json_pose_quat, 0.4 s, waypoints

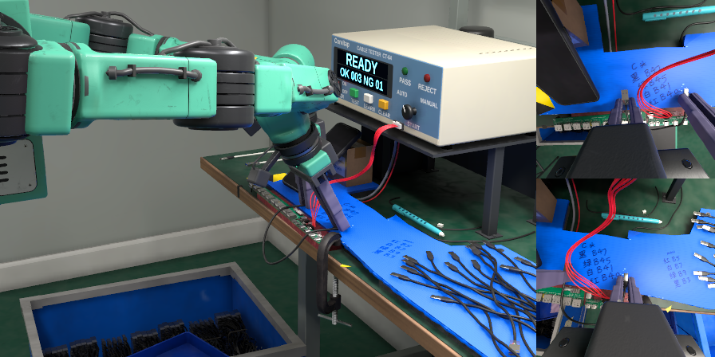R 596 80 15, 47 1 -88, 1 -100 0, 8. L 599 190 13, 14 0 -99, 0 -100 0, 11. Camera -1 -948 497, 40 86 -33, 91 -42 -1
{"right": {"position": [0.596, 0.080, 0.015], "rotation": [0.002, -0.970, -0.006, -0.241], "gripper": 0.008}, "left": {"position": [0.599, 0.190, 0.013], "rotation": [0.000, 0.998, 0.000, 0.069], "gripper": 0.011}}

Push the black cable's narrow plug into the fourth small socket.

{"right": {"position": [0.596, 0.079, 0.017], "rotation": [0.001, -0.971, -0.006, -0.240], "gripper": 0.000}, "left": {"position": [0.598, 0.191, 0.016], "gripper": 0.000}}
